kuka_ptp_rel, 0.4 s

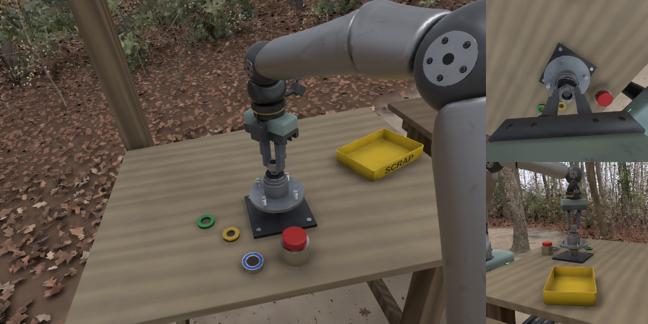R joints 18 27 40 85 -18 74 -103, 568 97 150, 0 0 -100, -80 -60 0, 29. Torso joints 403. Base. Camera -8 187 539, 84 -3 -54, -12 -98 -13

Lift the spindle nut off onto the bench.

PTP_REL {A1 -1.93, A2 0.78, A3 0.58, A4 -5.42, A5 -0.31, A6 4.72, A7 -1.14}
GRIP(20.2)
